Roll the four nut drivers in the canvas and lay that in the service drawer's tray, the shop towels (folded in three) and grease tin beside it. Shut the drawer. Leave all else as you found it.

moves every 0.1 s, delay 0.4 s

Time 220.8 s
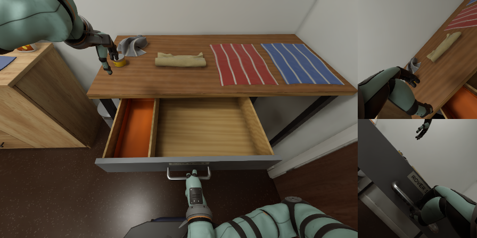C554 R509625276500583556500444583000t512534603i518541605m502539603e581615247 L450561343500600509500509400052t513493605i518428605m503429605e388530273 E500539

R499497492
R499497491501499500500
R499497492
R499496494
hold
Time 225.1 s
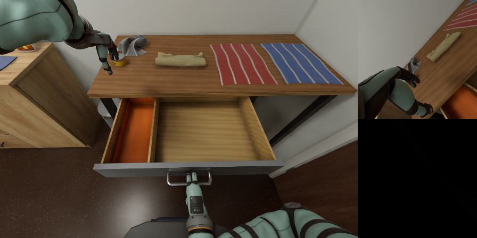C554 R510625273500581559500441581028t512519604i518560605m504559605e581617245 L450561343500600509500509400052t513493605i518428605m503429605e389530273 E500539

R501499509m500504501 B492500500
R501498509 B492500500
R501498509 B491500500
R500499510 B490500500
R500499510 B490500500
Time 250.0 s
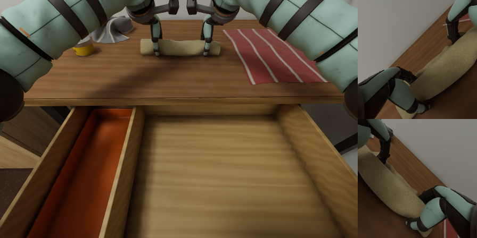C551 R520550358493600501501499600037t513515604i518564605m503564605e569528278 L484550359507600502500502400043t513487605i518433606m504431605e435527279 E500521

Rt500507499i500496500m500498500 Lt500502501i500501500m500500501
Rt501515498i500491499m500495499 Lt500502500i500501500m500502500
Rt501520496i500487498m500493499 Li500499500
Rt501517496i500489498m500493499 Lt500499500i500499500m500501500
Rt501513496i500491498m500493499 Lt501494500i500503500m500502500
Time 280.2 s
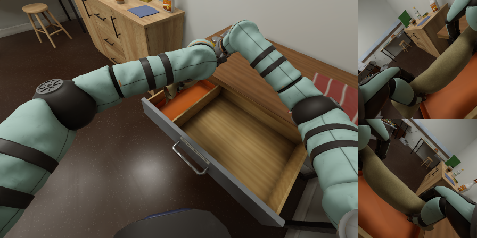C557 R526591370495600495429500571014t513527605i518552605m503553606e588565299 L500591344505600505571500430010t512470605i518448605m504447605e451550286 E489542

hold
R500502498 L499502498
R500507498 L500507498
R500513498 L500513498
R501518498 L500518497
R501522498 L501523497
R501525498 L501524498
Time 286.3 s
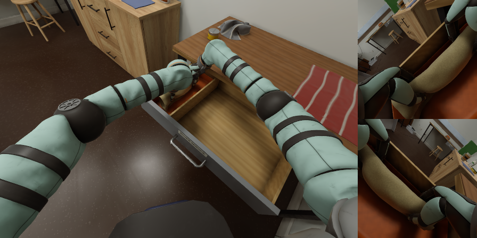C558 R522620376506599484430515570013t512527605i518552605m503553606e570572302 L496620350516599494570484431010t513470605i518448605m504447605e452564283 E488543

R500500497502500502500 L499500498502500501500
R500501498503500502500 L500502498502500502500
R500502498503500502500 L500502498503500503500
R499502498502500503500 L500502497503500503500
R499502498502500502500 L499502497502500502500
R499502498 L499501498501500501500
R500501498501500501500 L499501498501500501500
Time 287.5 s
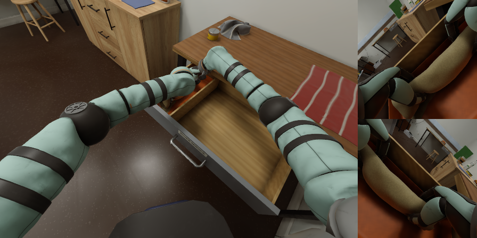C558 R522624376500599490429507570013t512527605i518552605m503553606e573576300 L496624350510600500571493430010t512470605i518448605m504447605e454566282 E488543

R499499498
L499499498
R499498498
hold
hold
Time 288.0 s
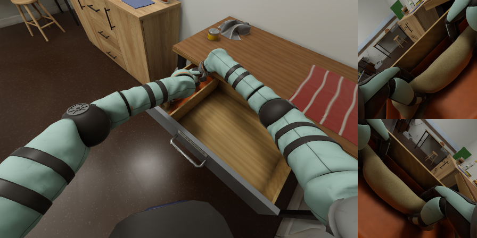C558 R522625376498600491429505570013t512527605i518552605m503553605e574577299 L496625350509600501571494430010t512470605i518448605m504447605e455566282 E488543

hold
hold
R500498498 L500498498
R500499498 L500499498501500501500
R500500498 L499500498
R500501498501500500500 L499501498
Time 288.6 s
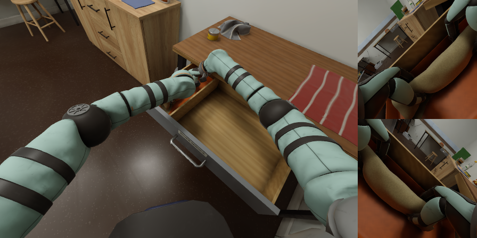C558 R522625376498600491429505570013t512527605i518552605m503553605e574577299 L496625350509600501571494430010t512470605i518448605m504447605e455566282 E488543

R500501498 L499501498
R500502498 L499501498
R499498499 L499498499
R500498499500500500500 L499498498500500500500
hold
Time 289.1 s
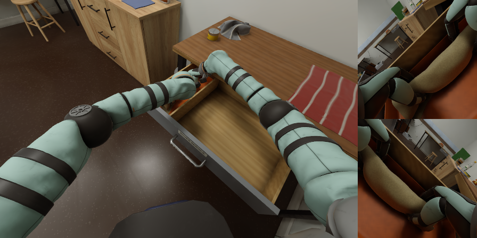C558 R522626376498600492429504570013t512527605i518552605m503553605e574578299 L496626350508600502571496430010t512470605i518448605m504448605e456567282 E488543

L499498498
hold
hold
R499498499
R500497499t500501500i499500500 L500497498t500500499
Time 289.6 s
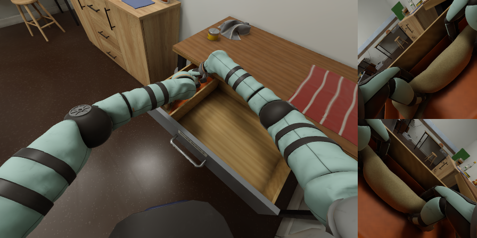C558 R522626376498600492429504570013t512527605i518552605m503553605e574578299 L496626350508600502571496430010t513470605i518448605m504448605e455567282 E488543

R500497499500500501500t500498500i500503500m500502500 L500496498501500500500t500504500i500498500m500498500
R500497498i500502500 L500496498i500499500m500499500
R500497498t500493499i500507500m500506500 L500497498t500509500i500493500m500494500
R500497498t501493499i500505500 L500497498t500509500i500493500
Lt500507500i500495500
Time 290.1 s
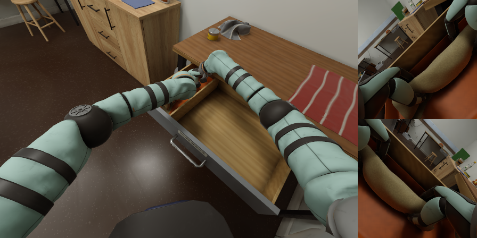C558 R522625376497600492429503570015t512526605i518553605m503554605e574578299 L496625350507600503571497430013t512472605i518447605m504447605e455567282 E488543

Rt500498500 Lt500503500
Lt501500500
Rt500498500i500503500m500503500 Lt500501500i500498500m500498500
L500498498t500502500m500497500
R500498498 L500498497
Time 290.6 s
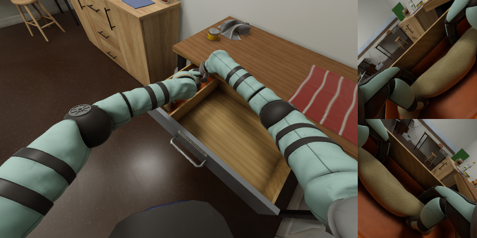C558 R522625376497600492429503570028t513519604i518559605m503559605e575578299 L497625350507600503571497430027t512481605i518441605m504442605e455567282 E488543

hold
Rt500497500i500503500m500503500 Lt500502500i500498500m500498500
Lt500503500i500497500m500497500
R500498498
hold
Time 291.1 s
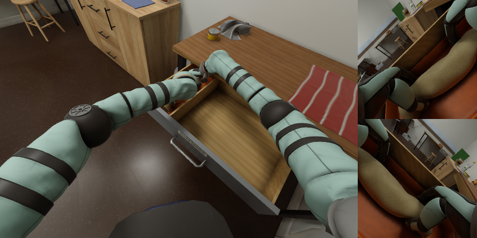C558 R522625376497600492429503570032t513517604i518562605m503562605e575578299 L497625350507600503571497430031t512483605i518439605m504439605e455567282 E488543

Rt500498500i500502500m500502500 Lt500502500i500498500m500498500
R500497498t500498500i500502500m500502500 L500498498t501503500i500497500m500496500
Ri500502500
R500498498
Rt500497500i500502500m500502500 L499498498t500502500i500498500m500498500
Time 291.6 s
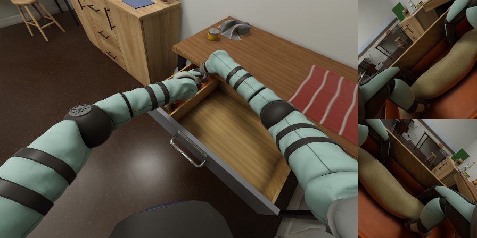C558 R522625376497600492429503570038t512514604i518565605m503565605e575578299 L497625350507600503571497430037t512486605i518436605m504436605e455567282 E488543

R500498498t500496500i500503500m500503500 L499498497t500503500i500497500m500496500
R501498497t500498500i500502500 L500498497i500498500
Rt500495500i500505500m500505500 L500498497t500505500i500495500m500494500
R501497497t500498500i500502500m500502500 L500498497t500502500i500498500m500498500
Rt500494500i500506500m500506500 L500498497t500506500i500494500m500495500
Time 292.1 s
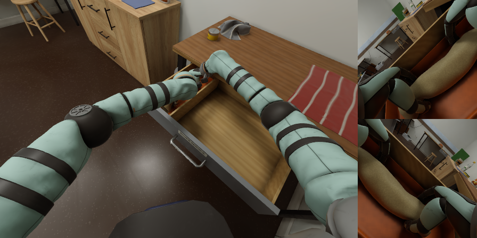C558 R522625375497600492429503570044t512511604i518568605m503568605e575578299 L497625349507600503571497430044t513489605i518432605m504432605e455567282 E488543

R500497497t501498500i500502500m500502500 L500497497t500503500i500497500m500499500
Rt501495500i500505500m500505500 L500497497t500505500i500495500m500496500
R500498498 Lm500498500
Rt500497500
hold
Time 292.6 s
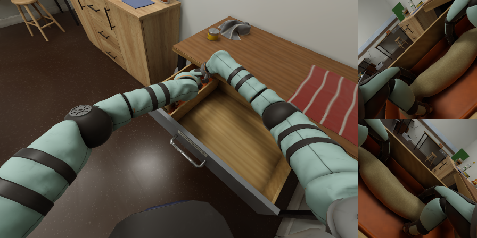C558 R523625375497600492429503570055t512506604i518573605m503574605e577578298 L498625349508600503571497430056t513495605i518426605m503426605e455567282 E488543

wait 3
R499497499501500500500t500499500i500501500 L499497499501500501500t500501500m500499500
R499495499502500501500t500498500i500502500m501502500 L499496499t500502500i500498500m500498500
R499493499502500502500 L498494499502500502500
R498492499 L498492499t500502500m500498500
R499491499501500501500m500501500 L498491499501499501500
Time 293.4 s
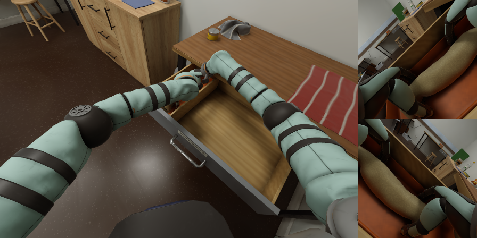C558 R523625375497600493429503570062t513502604i518576605m503576605e577578298 L498625349507600503571497430061t513498605i518423605m503424605e456567282 E488543

R499490499501500501500t500499500i500501500 L498490499501499501500
R499488499501500501500 L498488499501500501500
R499486499 L498486498
R498485499 L498484498
R498482498 L498482498
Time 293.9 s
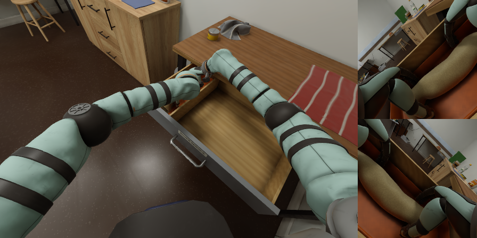C558 R523621375494600495429499570065t513500604i518578606m504578605e578578298 L497621349504600506572501430066t513500605i518422605m503422605e455565282 E488543

R499475498 L499476498
R500469497t500502500i500498500m500499500 L500470497t500498500i500501500m500501500
R500464496t500505501 L500464496t500496500i500503500
R501461496t500502500i500499500m500498500 L500462496t500499500i500502500m500502500e497480504
R501467497499500499500t500504500i500499500m500499500 L500468496499500499500t500498500i500502500
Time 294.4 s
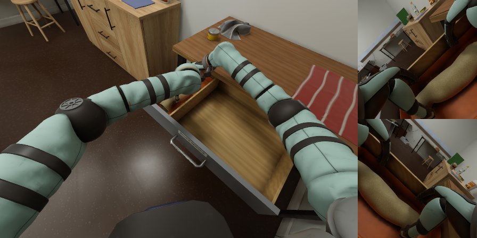C558 R522612375494600496429499570066t513500604i518579606m504579605e580574299 L497612349504600506572502430066t513500605i518422605m503421605e453562283 E488543

R500476498t500507500i500496500m500498500 L500476497t500500499i499500500
R499487498t500499500i500499500m500499500 L500486498t500500499
L499495498t500501500
hold
Li501500500
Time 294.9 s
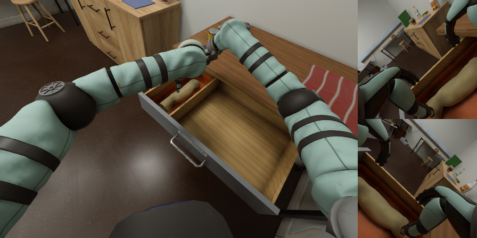C558 R523596374495600495429500570059t513505605i518576606m504577605e582567301 L498596348505600505572500430061t513497605i518424605m503423605e451553285 E488543

R499497498t500501500 L498498498t500498500
R497494498500502500500t500501500 L494494499500502500500t500499500i500501500m500501500
R494491498500504500500t500502500i500498500m500498500 L489490500500504500500t500497500i500502500m500503500
R491487497500505500500t500504500 L483487500500505500500t500496500i500503500m500502500
R489483497500507500500t500502500i500499500 L478484500500507500500t500498500i500502500m500502500
R488481497501508499500t500502500i500499500 L477482501500508500500t500496500i500502500
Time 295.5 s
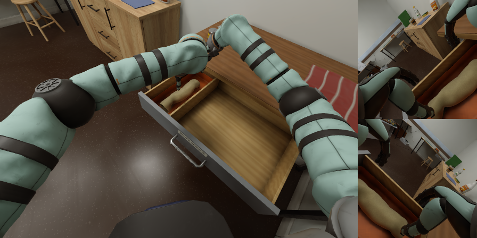C558 R523595374495600495429500570061t513503605i518576606m504576605e582566301 L497595348505600505571500430061t513498604i518424605m503423605e449552286 E488543

R487480496501508499500t500508500i500495500m500497500 L477480501500508500500t500491500i500506500m500504500
R487478496500508500500t500502500i500496500 L476478502499508500500t500499500i500501500m500501500
R486478496500509500500t500505500 L474478502499509501500t500494500i500504500m500503500
R484479495501510499500t499500500i500499500m500498500 L472479503500509501500t500501500i500501500m500502500
R483480494501510499500t500502500i500498500m500499500 L470481504500510501500t500497500i500502500m500501500
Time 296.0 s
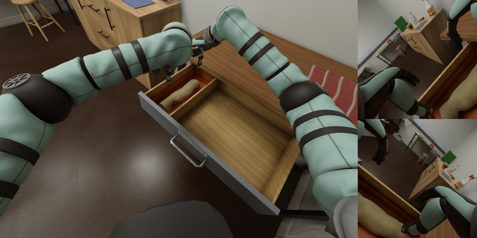C558 R518587373495600496438500579056t513506605i518574606m504574605e581561303 L487587349505600505562501421054t513494604i518427605m503426605e436550286 E488543

R481482493501511499500t500508499i500494499m500497499 L466483505499512501500t500491499i500506499m500503499
R479484492501513498500t500504500i500496500m500495500 L464485506499513501500t500496500i500505500m500505500
R478487491501514498500t500503500i500495500m500495500 L462488507499513502500i500504500m500505500
R477491490501513498500t500502500i500495500m500495500 L462491508499513502500t500499500i500504500m500505500
R478494490501513498500m500495500 L464494508500513502500i500503500m500505500
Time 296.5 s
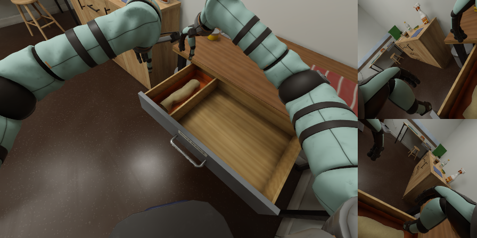C558 R509577371495600498454500589047t513511605i518570605m504571605e575555306 L472577352504600503546501411046t513489605i518431605m503429605e421547283 E488543

R481497491501511498500t500501500i500499500m500499500 L469497507500512502500t500498500i500501500m500501500
R489498494500507498500t500507499i500496500m500498500 L482498504500507502500t500492499i500505500m500502500
Rt500501500i500499500 L495499500500502501500t500499500i500501500
Rt500507499i500495499m500497499 Lt500494499i500505499m500504499
Rt500498500i500501500m500498500 Lt500503500i500498500m500501500
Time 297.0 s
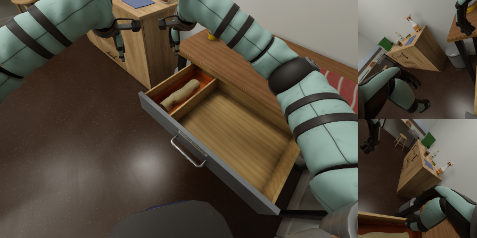C558 R498572367499600500477499597034t513516604i518562605m504564605e565550308 L452572357501600501523500403034t513484604i518438605m504437605e409548278 E488543

hold
Rt500496501 Lt500504501
L501498499
R500499499 L502499499
R501499499
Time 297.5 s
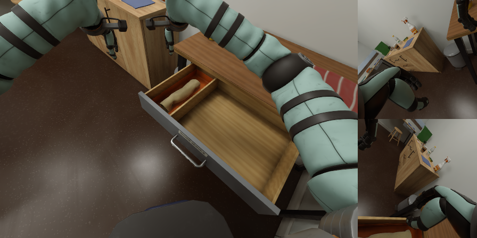C558 R496572366500600500481500598028t513520604i518559605m504561605e563549308 L449572357500600500519500402027t513480604i518441605m504439605e408549278 E488543

hold
hold
hold
E508495
E526483
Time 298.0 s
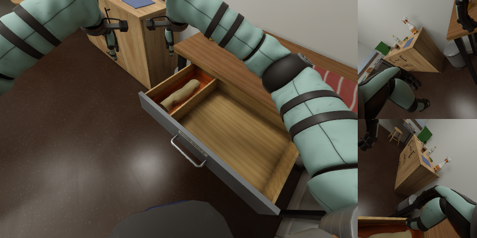C558 R496572367500600500481500598032t513517605i518561605m504561605e564550308 L450573358500600500519500402032t513483605i518439605m504438605e409549278 E488543

E544471
E547469
E533479
hold
hold
hold
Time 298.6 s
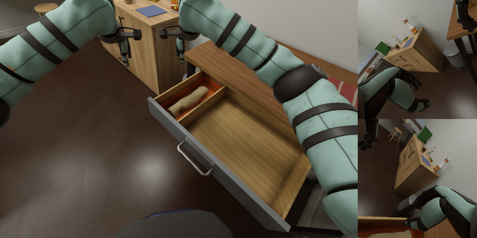C554 R512574365500600500493500600032t513517605i518561605m504561605e573551299 L465574361500600500508500400032t513483605i518439605m504438605e415550287 E495539

hold
hold
hold
B500500499
B500499493
B501498484
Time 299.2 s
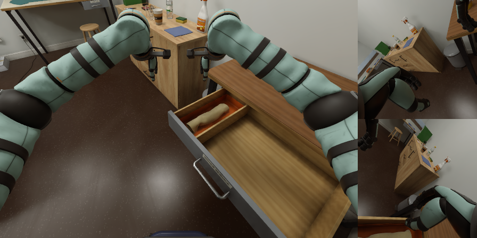C551 R524575363500600500501500600032t513517605i518561605m504561605e579552292 L477575363500600500500500400032t513483605i518439605m504438605e421551293 E500536

B501497474
B501495464
B502494455
B502493447
B502492440
B502492434
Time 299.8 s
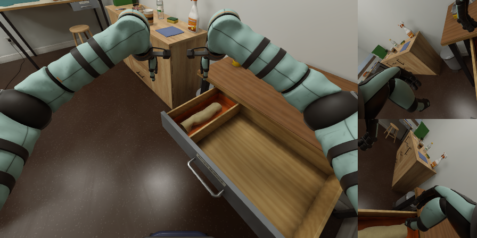C551 R524575363500600500501500600032t513517605i518561605m504561605e579552292 L477575363500600500500500400032t513483605i518439605m504438605e421551293 E500536

B502491428
B503490424
B503490423
B502490422
B502490421
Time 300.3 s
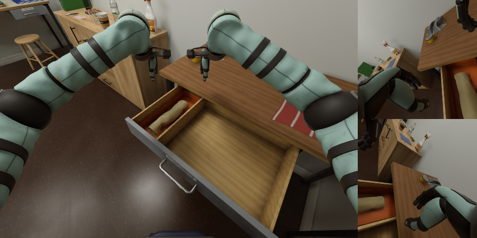C551 R524575363500600500501500600032t513517605i518561605m504561605e579552292 L477575363500600500500500400032t513483605i518439605m504438605e421551293 E500536

B503490423
B503490426
B502491430
B502492436
B502493442
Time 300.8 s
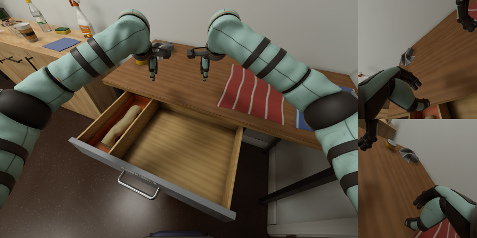C551 R524575363500600500501500600032t513517605i518561605m504561605e579552292 L477575363500600500500500400032t513483605i518439605m504438605e421551293 E500536

B502494450
B501495459
B501496468
B501497477
B501498487
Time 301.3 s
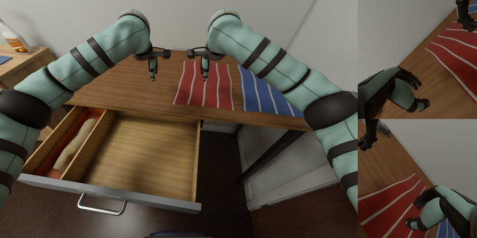C551 R524575363500600500501500600032t513517605i518561605m504561605e578552292 L477575363500600500500500400032t513483605i518439605m504438605e420551293 E500536

hold
hold
hold
hold
hold
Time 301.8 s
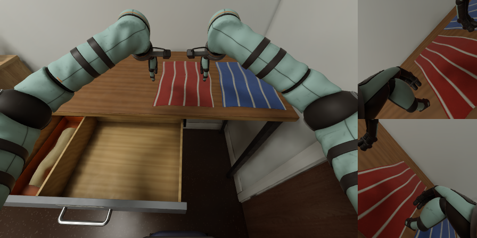C551 R524575363500600500501500600032t513517605i518561605m504561605e578552292 L477575363500600500500500400032t513483605i518439605m504438605e420551293 E500536

hold
R502503502 L502503503
R504509507i500501500m500501500 L504509508
R507516513501501500500 L507516514501501500500
R509521517 L510521519501502500500t500501500i500499500
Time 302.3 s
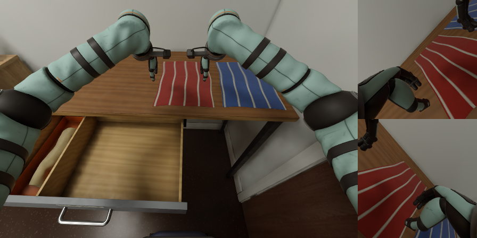C551 R524575363500600500501500600032t513517605i518561605m504561605e579552292 L477575363500600500500500400032t513483605i518439605m504438605e421551293 E500536

R510525518501501500500 L511524521
R510525517501502500500 L510524520501501500500
R508522513 L508522515
R505519509 L506519509
R503515504 L502515504
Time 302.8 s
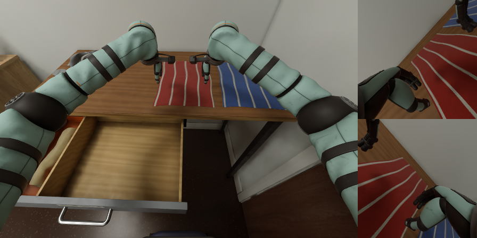C551 R528585371500600500502500600033t513517605i518562605m504562605e577557292 L481585372500600500498500400032t513483605i518438605m504438605e429555294 E500536

R501512500 L500511500501501500500
R499510498 L500509498
R499508498 L500509498
R500505498 L499506498
R500503498 L499503499
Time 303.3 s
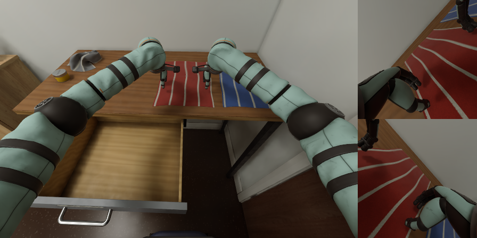C551 R531596376500600501503499600033t513517605i518562605m504562605e575561292 L483596377500600501497501400033t513484605i518438605m504438605e436559294 E500536

hold
L500499498
hold
hold
hold
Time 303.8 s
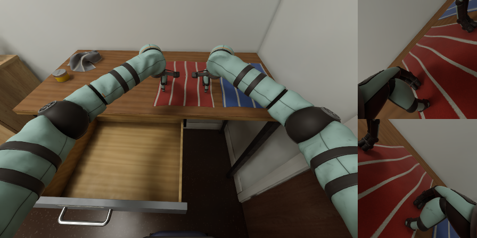C551 R530600375500600501503499600033t513517605i518562605m504562605e575563292 L483600377500600501496501400033t513484605i518438605m504438605e436561294 E500536

hold
hold
R501498498
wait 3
R500499499
R500500499 L500500498
R500501498 L500501498
R500502498 L500502498
R500503499t500501500i500499500m500499500 Lt500498500i500501500
Lt501494499i500503500m500502500
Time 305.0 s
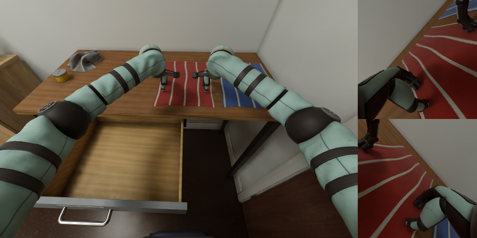C551 R531600376500600501503499600033t513517605i518562605m504562605e575563292 L484600377500600501496501400033t513483605i518438605m504438605e436561294 E500536

R500502500 Lt501490498i500506499m500503499
Lt501489498i500506499m500504499
Rt501502500i500499500 L499502500t501489498i500507499m500504499
Rt501508499i500496500m500498500
Rt502513497i500493498m500496499 Lt500497499m500503500
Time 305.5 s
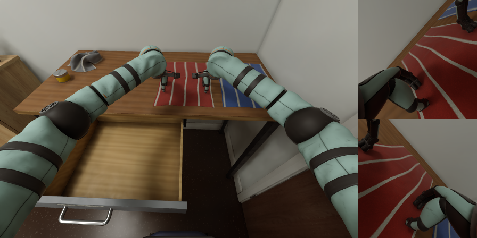C551 R531600376500600501503499600031t512518604i518561605m504561605e574564293 L484600378500600501496501400026t513479604i518440605m504440605e437561295 E500536

Rt502515497i500492498m500496499 Lt500501500i500501500
Ri500493498m500496499 Lt499502501
Rt500507499m500497500 Lt499504502i500499501m500500501
Rt500503499m500497500 Li500498501
R500501498t500500501i500499501 Lt500504501
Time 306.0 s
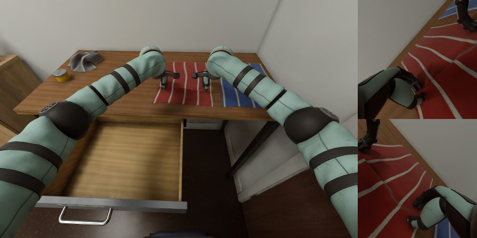C551 R530600376500600501503499600016t513528603i518555604m504558604e574564292 L484600378500600502496502400011t514469602i518446604m504444604e436561295 E500536

Rt500497501i500501501m500499501 L499502498
Rt499495501 Lt500503501
R501502499t499495501i500502501 Lt500503501
Rt499496501
Ri500502501 Lt500501500i500500501m500501500
R500503499t500496502i500503501m500501501 L500501499
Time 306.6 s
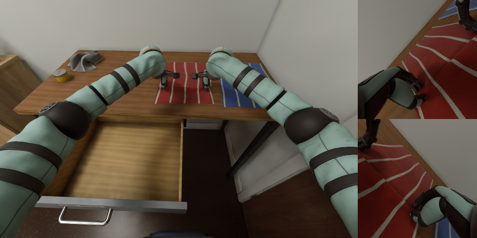C551 R530600376500600502503498600008t514532602i518551604m504554604e574564292 L484600378500600502496502400014t513472603i518446604m504444605e436561295 E500536

Rm500502501 L500502499t500497500i500502500m500502500
Rt500501500i500500501m500500501 Lt500492498i500505498m500503499
R501503499t500505499i500496500m500498500 Lt501491497i500506498m500504499
Ri500497499 Lt500494499
R500502499t501508498i500495498m500497499 Lt500495499i500504499
R500502498 Lt500496499m500502500
Rt501506498i500496499m500497500 Lt500495498i500503499m500502500
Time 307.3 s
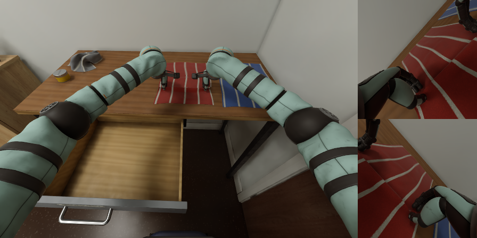C551 R530600376500600502503498600011t513530603i518552605m504554604e574564292 L484600378500600502496502400008t513468603i518448604m504447604e437562295 E500536

Li500503499
R501502499i499496499 Lm500502500
Rt500505498m500498500
Li499504500
Ri500496499 Lm500502500
R501503498t501506498m500498500 L499502498
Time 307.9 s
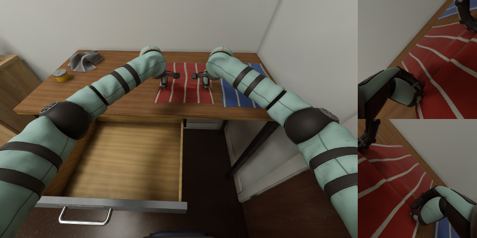C551 R530600376500600502503498600001t513535602i517548603m504551604e575564292 L484600378500600502496502400000t514464601i518452603m504450604e437561295 E500536

Lt501496499m500502499
Li500503499m500502500
hold
Ri500495499m500498500 Lt501497499
Lt500496499i500504499m500501500
R501502499
Rt501507498m500497500 Lm500501500
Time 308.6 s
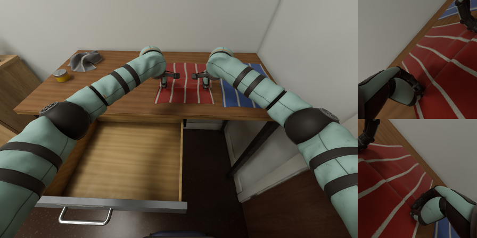C551 R530600376500600502503498600001t513535602i518547604m504550604e575564292 L484600378500600502496502400000t513462601i517454604m504453604e436562295 E500536

Lt501496499
Lm500501500
Rt500508497i499495498m500497499 Li500505499
Li500505498m500502499
Lt501495498
Ri500494498
Rt501508497 L500502499m500501500
R501503499
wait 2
R501502499
R501501499 L500500499
